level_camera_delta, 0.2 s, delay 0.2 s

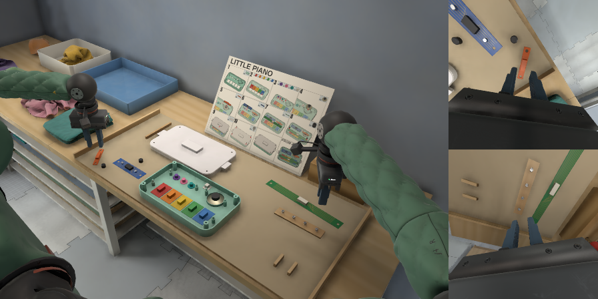R 263 671 711, 0 100 0, 12 0 99, 20. L -427 733 1027, 0 100 0, -100 0 1, 27. Camera 802, 1 59 81, 100 -1 0

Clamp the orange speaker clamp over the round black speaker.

L500536501500500500500
